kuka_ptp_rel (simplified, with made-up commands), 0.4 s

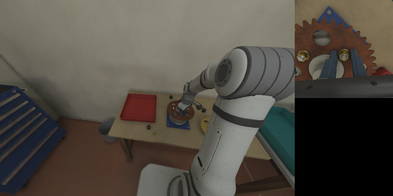R joints 0 16 120 0 44 130, 494 -2 144, 0 0 -100, -76 65 0, 24. Torso joints 465. Base. Head 10 42. Camera 6 165 703, 73 13 -67, 18 -98 0

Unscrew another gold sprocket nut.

PTP_REL {A1 -0.01, A2 0.04, A3 -0.05, A4 0.00, A5 0.04, A6 -2.37}
GRIP(1.8)
